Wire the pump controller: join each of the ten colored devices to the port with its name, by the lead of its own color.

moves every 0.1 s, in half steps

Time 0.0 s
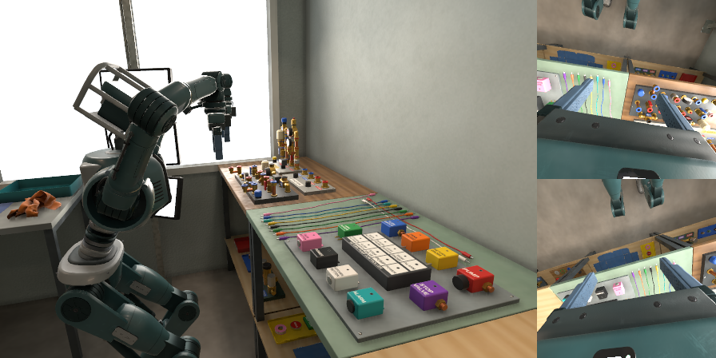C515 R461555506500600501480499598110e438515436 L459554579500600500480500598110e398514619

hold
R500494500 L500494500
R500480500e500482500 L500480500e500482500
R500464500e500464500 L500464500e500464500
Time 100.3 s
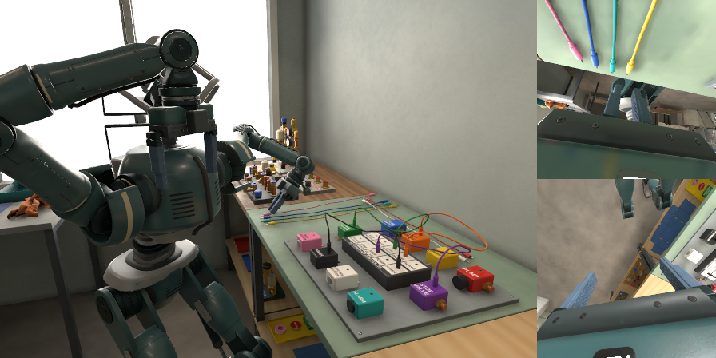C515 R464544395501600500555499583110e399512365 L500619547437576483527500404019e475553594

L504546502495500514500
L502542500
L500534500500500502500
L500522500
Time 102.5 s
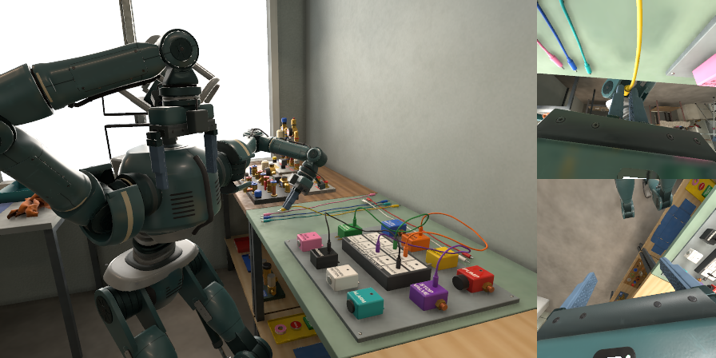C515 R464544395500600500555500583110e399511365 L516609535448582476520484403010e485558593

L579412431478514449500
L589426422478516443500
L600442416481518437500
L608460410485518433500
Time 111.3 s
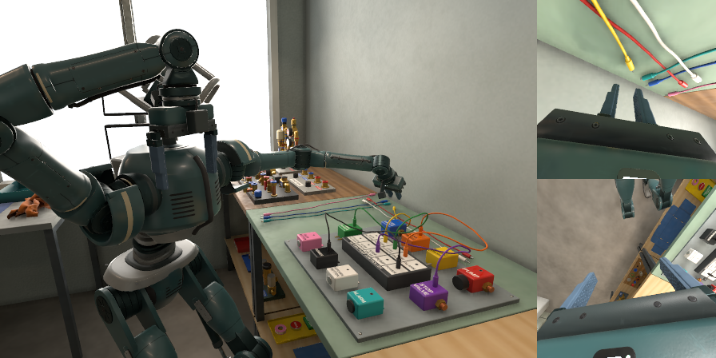C515 R464544395501600500555499583110e399511365 L629617578548573549431496573026e531572565

L500548494515478477500
L500540496507490488500
L498528500
L500518500
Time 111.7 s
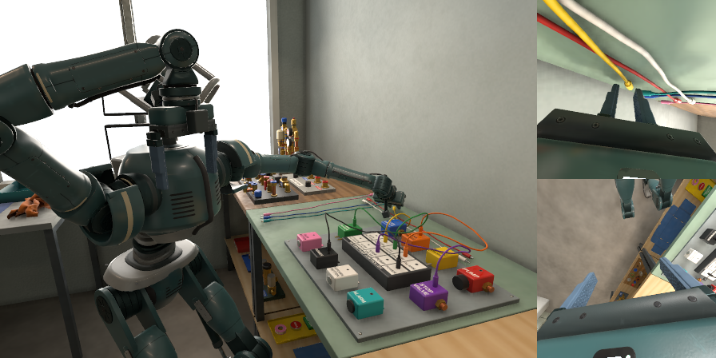C515 R464544395501600500555499583110e399511365 L629628577550560563422499562026e533577562

L500510502
L500506500
hold
hold
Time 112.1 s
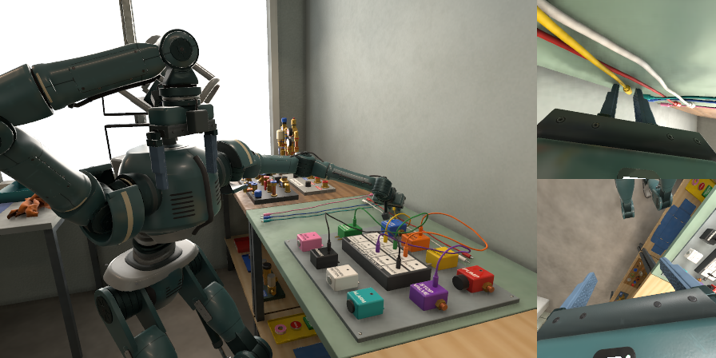C515 R464544395501600500555499583110e399511365 L629629577549560563422499562026e533577562

hold
L500500500500500500474
hold
hold
hold
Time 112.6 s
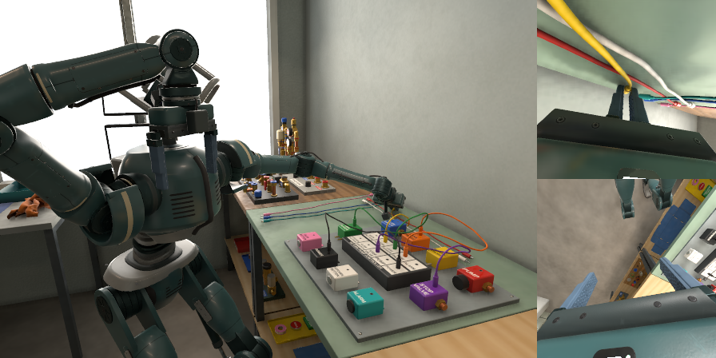C515 R464544395501600500555499583110e399511365 L629629577549560563422499562011e533577562

hold
hold
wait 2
L501488486
L499472470498500500500
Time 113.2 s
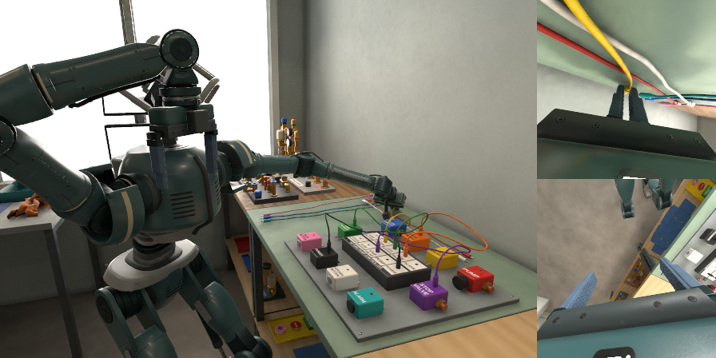C515 R465544395500600500555499583110e399511365 L630628575550561562422500562010e533577562

L498450450490498498500
L497432432480496493500
L496418412466492489500
L494410400453488486500
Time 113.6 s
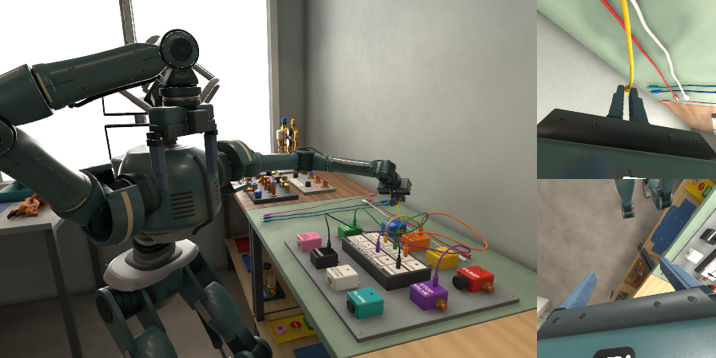C515 R464544395500600500555499583110e399511365 L629615561551567554420513559010e533573562

L495408392442484488500
L495414386438482489500e517476479
L495426378434478493500
L494442370430476497500
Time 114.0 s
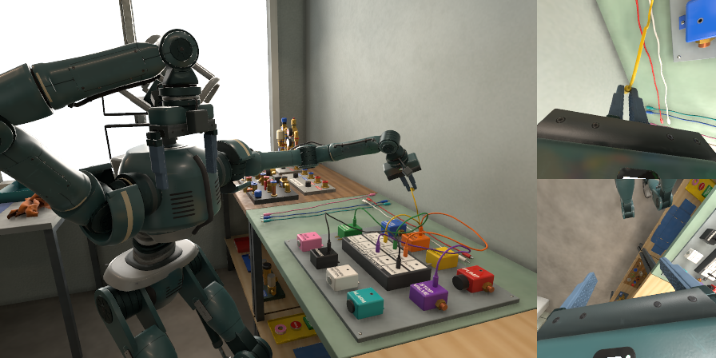C515 R464544395500600500555499583110e399511365 L627594532551583522415545528010e537569557

L492460360430472501500
L492474356430470505500
L492480352429470511500e526500445
L492484354433472517500
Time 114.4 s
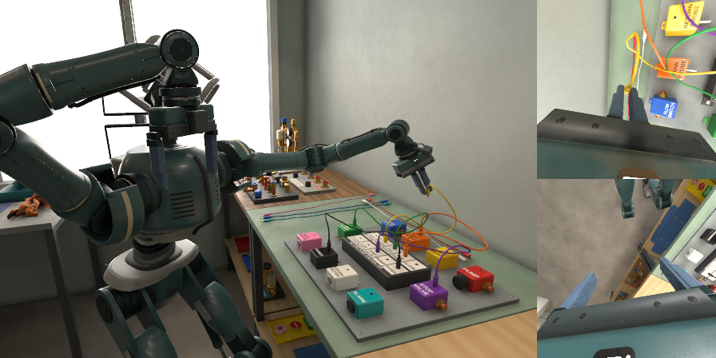C515 R464544395500600500555499583110e399511365 L626588500545588486411543483010e542569546

L492484352437474519500
L490494355443476522500
L492524368449478524500
L493558390457480524500
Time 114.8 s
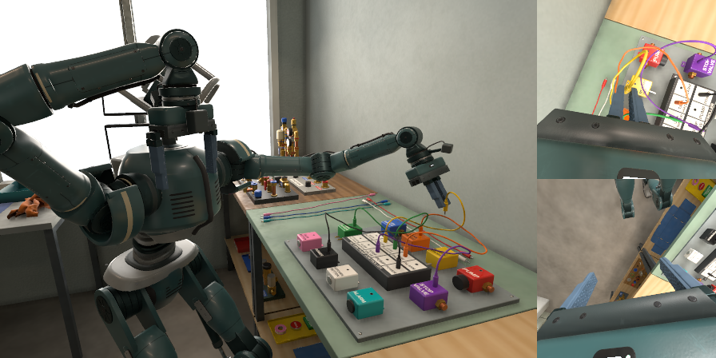C515 R464544395501600500555499583110e399511365 L624591469535583457412514455010e546572531

L497580432467486519500
L499584474480492511500
L500566498490496506500e491530514
L500544502
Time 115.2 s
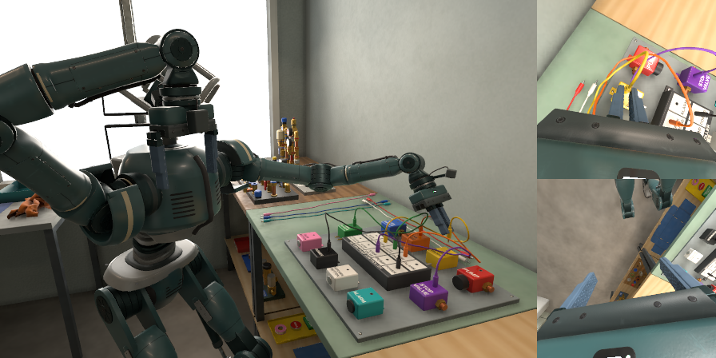C515 R465544395501600500555499583110e399511365 L624606463531579447414500449010e545582530

L500526502
L500512502
L500504502
hold
L500500500
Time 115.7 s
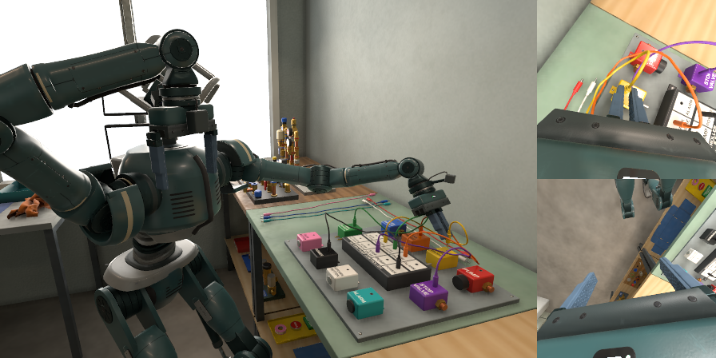C515 R464544395501600500555499583110e399511365 L624609463531579448414500449010e545583530

hold
L500500500
L502508500
L504514502502500498500
L502518502
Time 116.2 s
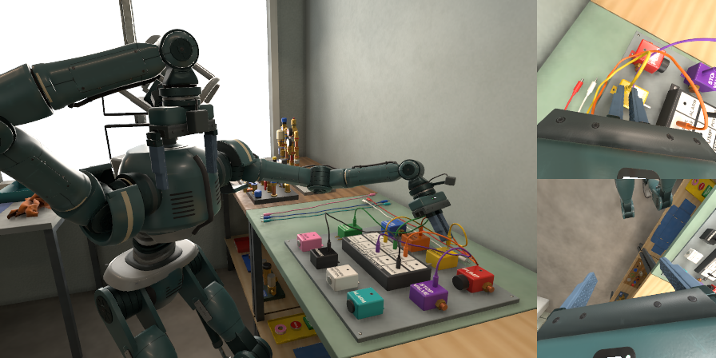C515 R464544395500600500555499583110e399511365 L624611464532579448414502449010e544584530

L500518500
L500518500
L500520500
L500524500
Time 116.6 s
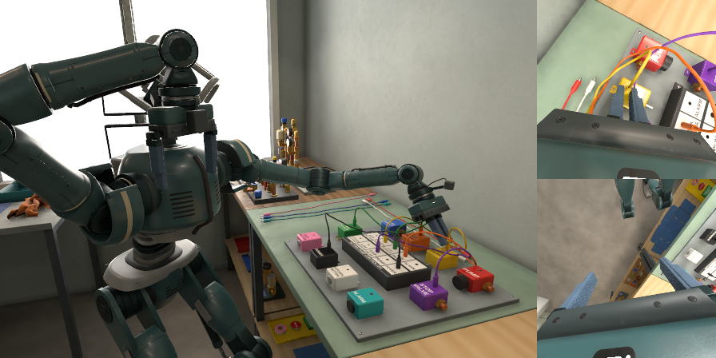C515 R464544395501600500555499583110e399511365 L624614463532579448414502449010e544585530

L502526500
L502530500
L502536500
L500532500
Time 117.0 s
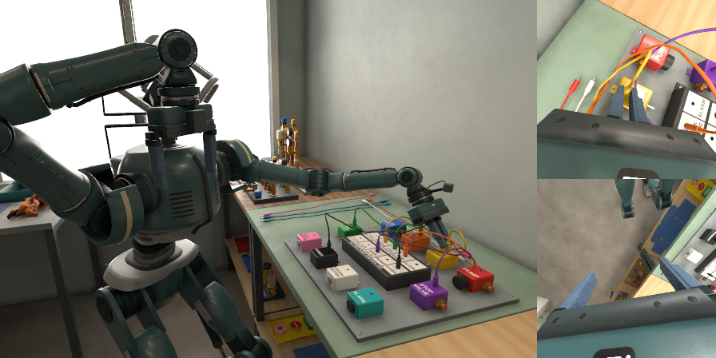C515 R464544395501600500555499583110e399511365 L624616463533578447414502449010e544586531

hold
hold
L500514500502500502500
L500500500
L500496498502500500500
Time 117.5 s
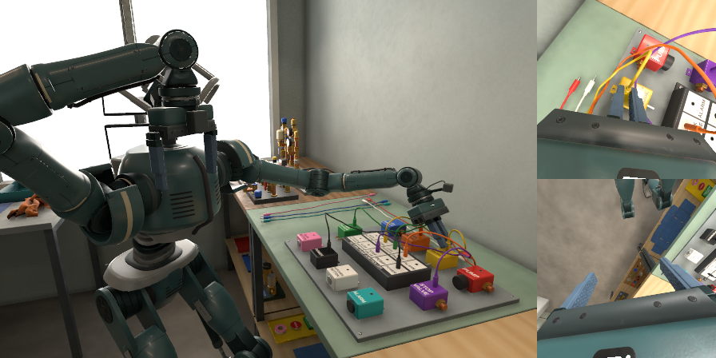C515 R464544395500600500555499583110e399511365 L624616463533578447414502449010e543587531

hold
hold
hold
L500496500498502500510
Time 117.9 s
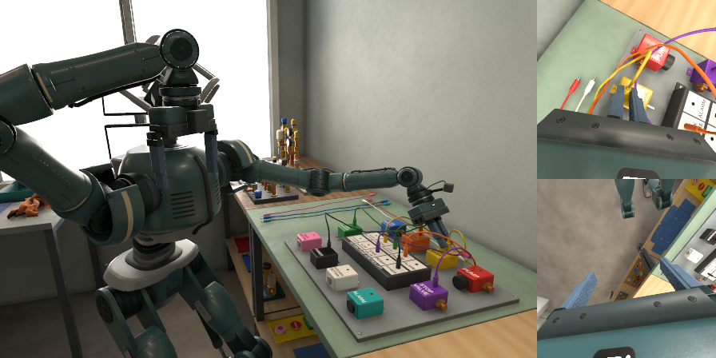C515 R465544395500600500555499583110e399511365 L624616463533578447414502449011e544586531

L500496500498502500509
hold
hold
L500500502
L494488508
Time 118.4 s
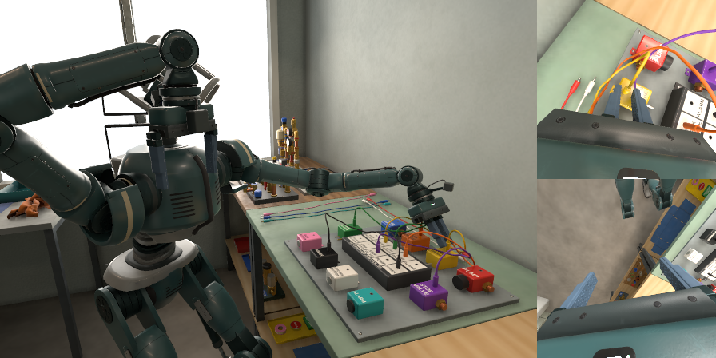C515 R464544395500600500555499583110e399511365 L624615464533578447414502450019e544586531

L487468513
L485440519502500500500
L485414521506500498500e507460518
L489392520514502499500e514440499
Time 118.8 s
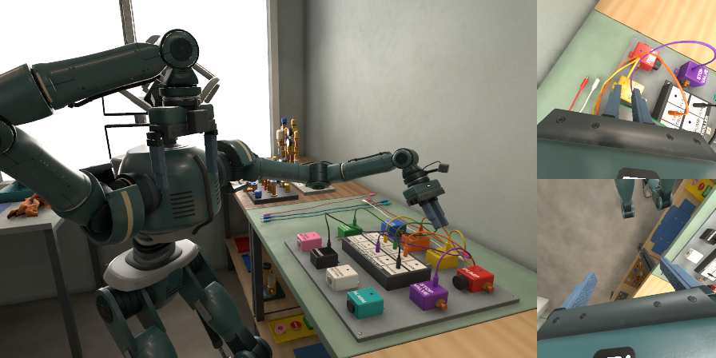C515 R464544395500600500555499583110e399511365 L621600468533580449414504450019e544582535

L491378524522506499500
L492382542528508499500
L493398568532508499500
L492434600534508501500
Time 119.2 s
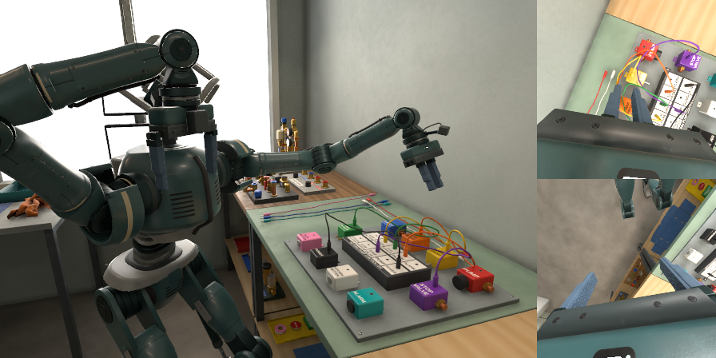C515 R464544395500600500555499583110e399511365 L619577477532588464411513455019e547566532

L489472624536510502500
L488500638538510504500
L488510640540510506500
L488514642542512506500
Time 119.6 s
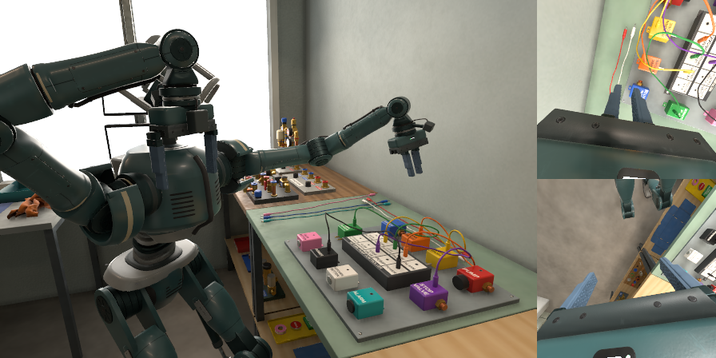C515 R464544395500600500555499583110e399511365 L616575510526596491408523469019e544561541

L488514640542514508500e480488549
L486518640542514510500
L486522640542512510500
L488530636540512512500
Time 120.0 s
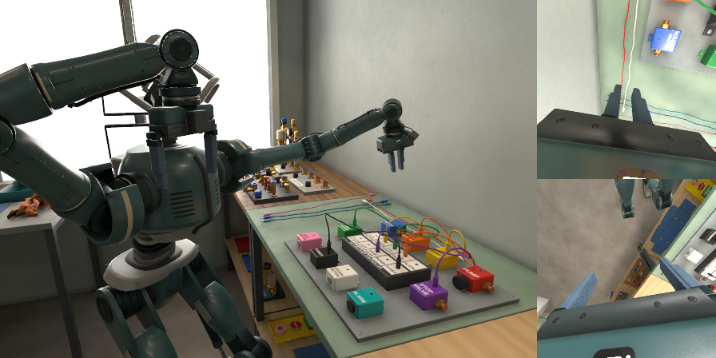C515 R464544395501600500555499583110e399511365 L613579537521596516404523484019e540560551

L486540636539512514500
L486550630537510514500
L487558624535510516500
L487564622533510515500
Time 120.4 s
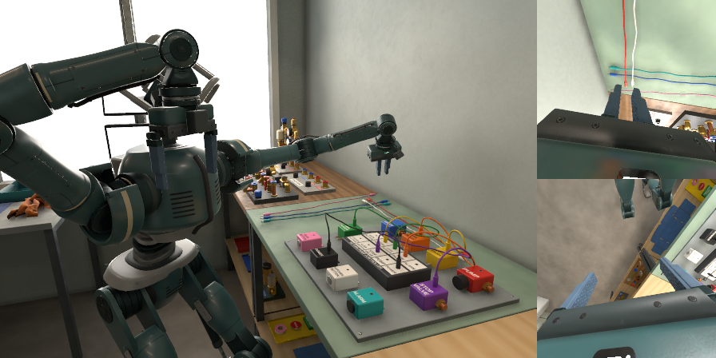C515 R464544395501600500555499583110e399511365 L610591569511589544401513500019e535563560

L485568617529508513500
L485570615527506513500
L487568610523506513500
L488566588518504511500
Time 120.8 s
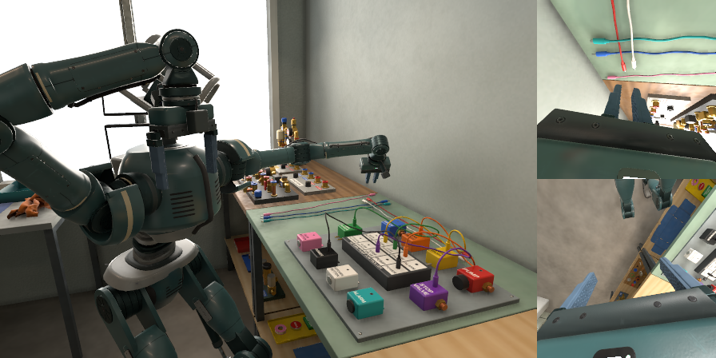C515 R464544395501600500555499583110e399511365 L607604592506580559400503506019e530567567

L489560566512502507500
L494548538
L495536518
L498522506
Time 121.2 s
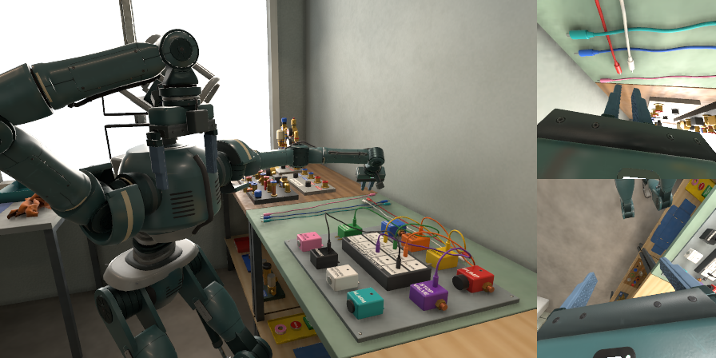C515 R464544395501600500555499583110e399511365 L605616602504577563400499507019e528569568

L500510502
hold
L500500498
hold
hold
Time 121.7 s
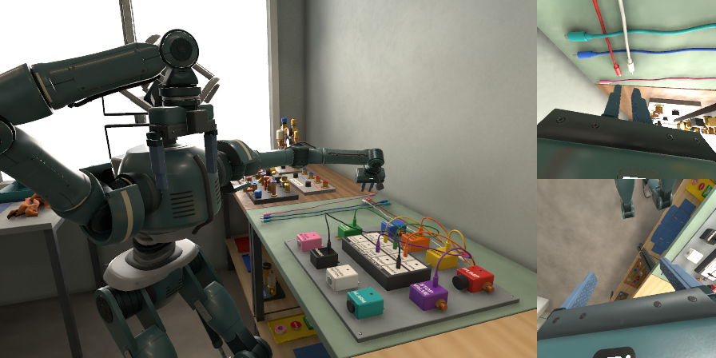C515 R464544395501600500555499583110e399511365 L605617602504577563400500507019e528570568

L500520502508488500504
L498538504516476501500
L498548500516476501500e530520453
L498546500512484499500
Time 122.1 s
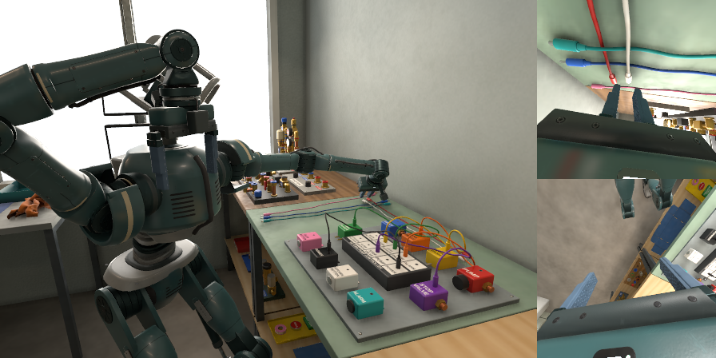C515 R465544395500600500555499583110e399511365 L605624602495572570400499494023e534573561

L500534500506492498500
L498524500
L500514500
hold
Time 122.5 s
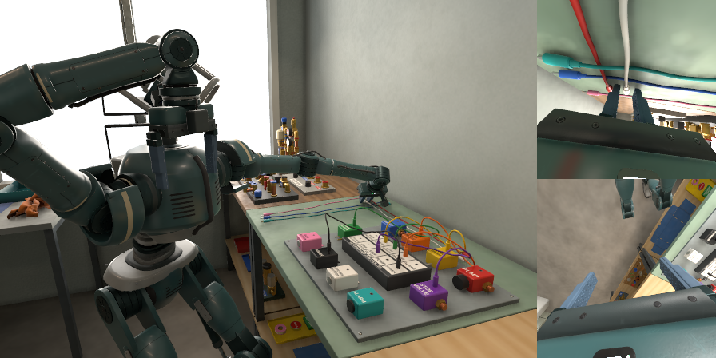C515 R464544395501600500555499583110e399511365 L605630603493570571401500490023e535576558

L500502500
hold
hold
L500502500500500500477
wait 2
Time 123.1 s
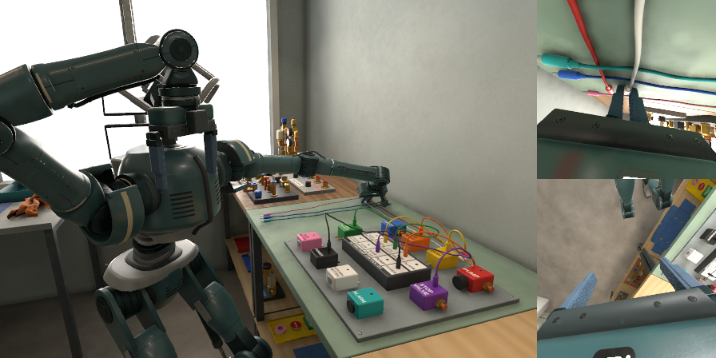C515 R464544395501600500555499583110e399511365 L604630602493570571401500490011e535576558

hold
hold
hold
hold
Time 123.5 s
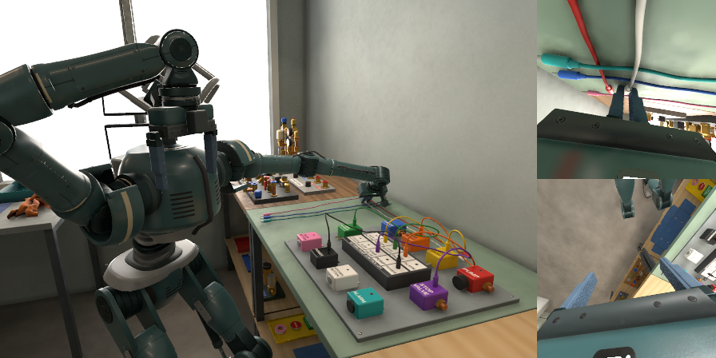C515 R464544395501600500555499583110e399511365 L605630602493570571401500490010e536576558

hold
hold
hold
hold
L502498502
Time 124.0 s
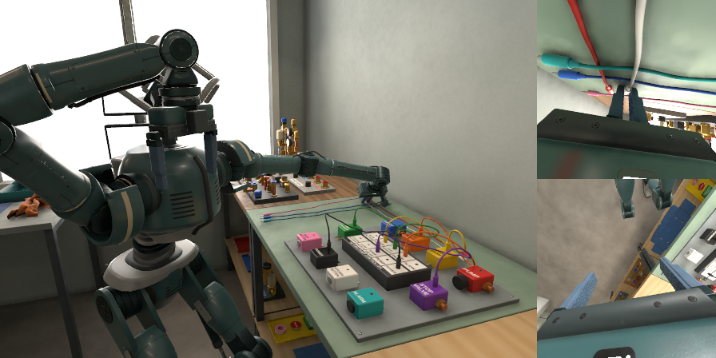C515 R464544395501600500555499583110e399511365 L605630602493570571401500490010e536576558

L500486502
L498466506
L493442520500500498500
L491422534502500494500
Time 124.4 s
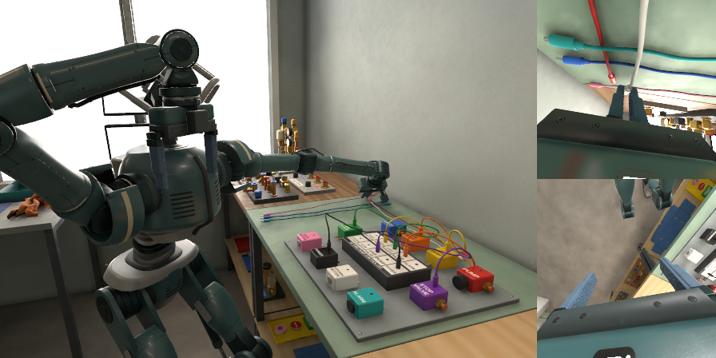C515 R465544395500600500555499583110e399511365 L604622604493570571400501490010e534573561

L486412555507502488500
L481410575511504484500
L476412587511506480500
L476414589511506478500
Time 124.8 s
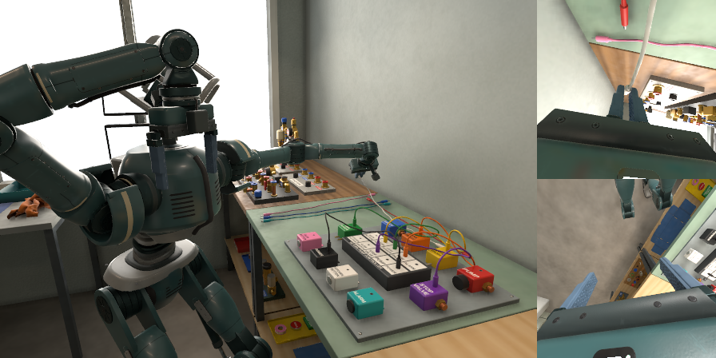C515 R464544395500600500555499583110e399511365 L601605617501566575401511493010e523566574

L476412587511506476500
L478408583511506476500
L479402577511506476500
L479398571511506478500
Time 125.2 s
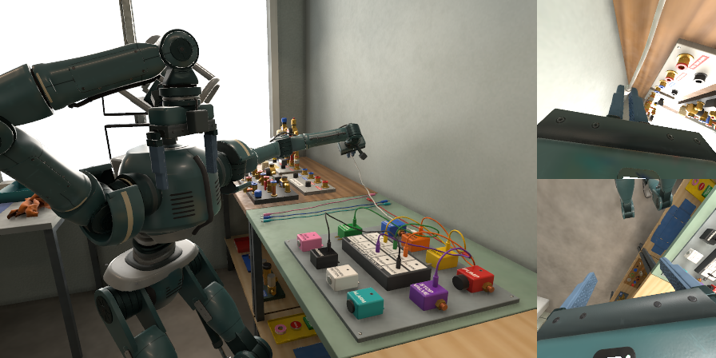C515 R464544395500600500555499583110e399511365 L595585636516559579404528499010e512562582

L479394565509506480500
L481396561507506482500
L484408551507504486500
L488426540504502492500
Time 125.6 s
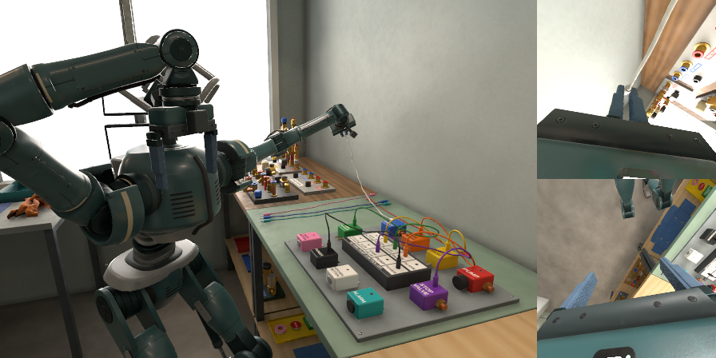C515 R464544395501600500555499583110e399511365 L590559651528550582410542505010e509561584

L495448528
L497472516
L500488506
L500496502
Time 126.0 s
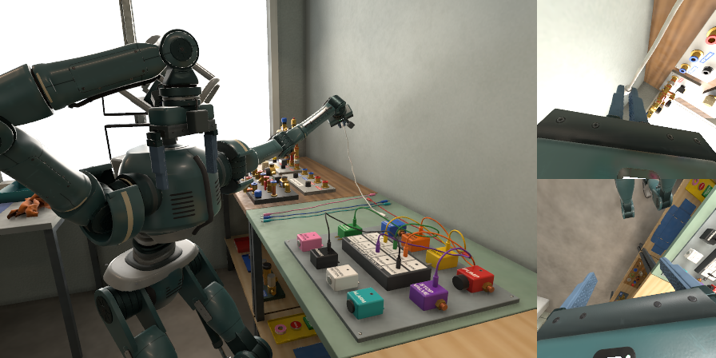C515 R464544395500600500555499583110e399511365 L589551656529549582410543505010e514561581

hold
hold
hold
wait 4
L489502488
